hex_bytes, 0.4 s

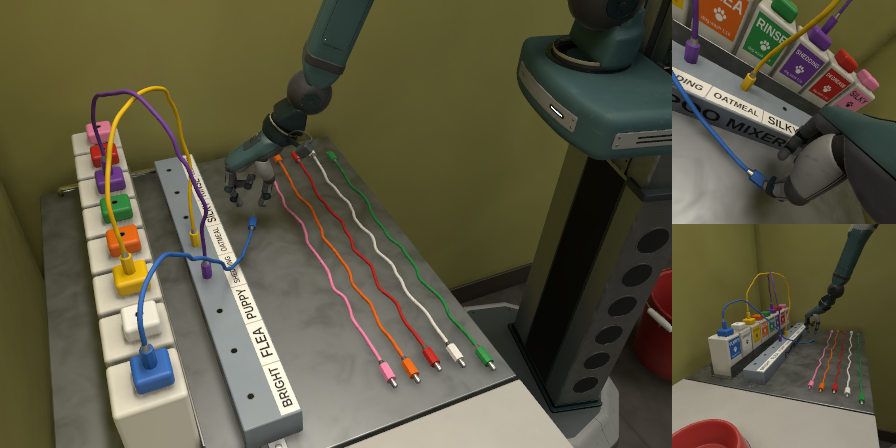R -151 660 868, 0 100 -5, -100 0 -3, 14, tips 15 26 124, 15 68 125, 7 43 74. Base. Camera 726, 1 64 77, 100 -1 0

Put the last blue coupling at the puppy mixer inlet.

7F7829944800800800DA5800800800800800800800800800800800800
